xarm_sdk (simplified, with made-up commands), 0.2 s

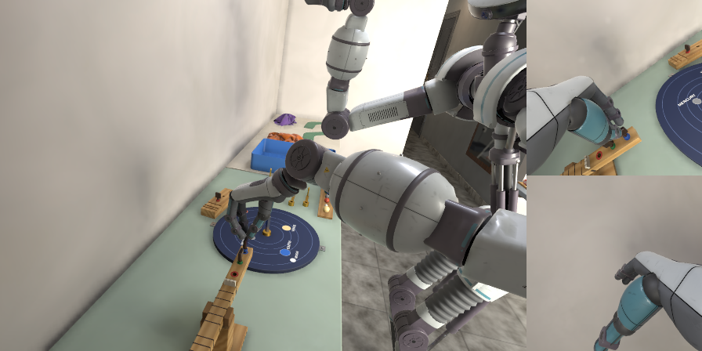R 705 -168 790, 76 65 -6, 65 -76 5, 119, tips 21 -14 152, 30 130 154, 6 130 155. L 633 392 196, 6 -1 -100, -100 7 -6, 0, tips 21 -49 154, 34 -66 155, 9 -66 155. Base. Camera 484 997 624, 18 -90 -41, -97 -24 10
right.set_servo_cartesian([704.5, -168.4, 789.5, 136.2, -85.6, 84.3])
right.set_gripper_position(850)
right.move_thumb(21.4, -13.6, 151.9)
right.move_index(29.9, 129.6, 153.6)
right.move_middle(5.8, 130.3, 154.5)
left.set_servo_cartesian([632.7, 391.5, 196.3, -176.5, -0.1, -93.8])
left.set_gripper_position(0)
left.move_thumb(21.4, -48.7, 153.8)
left.move_index(34.2, -66.5, 155.2)
left.move_middle(8.8, -65.8, 155.1)
base.move(0.0, 0.0, 0.0)

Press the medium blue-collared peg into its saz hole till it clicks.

right.set_servo_cartesian([704.4, -168.3, 789.5, 136.2, -85.6, 84.3])
right.move_thumb(21.2, -13.5, 151.9)
right.move_index(30.0, 129.5, 153.6)
right.move_middle(5.7, 130.2, 154.5)
left.set_servo_cartesian([632.7, 391.5, 193.8, -176.5, -0.1, -93.8])
left.move_thumb(21.4, -53.1, 152.8)
left.move_index(33.2, -63.6, 154.2)
left.move_middle(8.7, -64.3, 154.9)
base.move(-0.1, 0.0, 0.0)
